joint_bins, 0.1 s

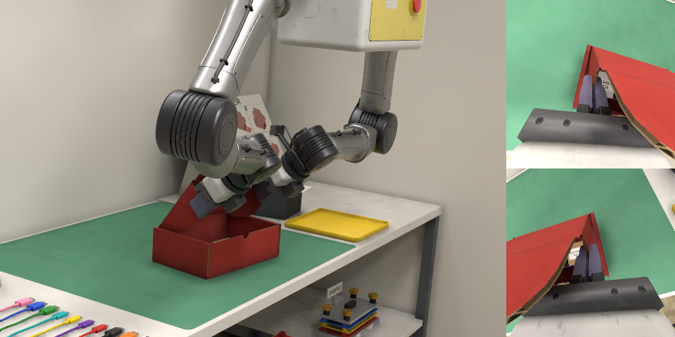R joints 7 19 -94 114 -41 -103 100, 187 -17 138, 73 -11 -68, -21 -98 -6, 2. L joints -9 49 -71 127 -43 -68 91, 212 181 137, 73 -7 -68, -4 -100 6, 2. Torso joints 563. Camera -702 1506 546, 51 -84 -20, -85 -53 7

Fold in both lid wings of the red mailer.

124 127 126 118 112 131 132 0 125 126 127 118 107 132 141 0 128
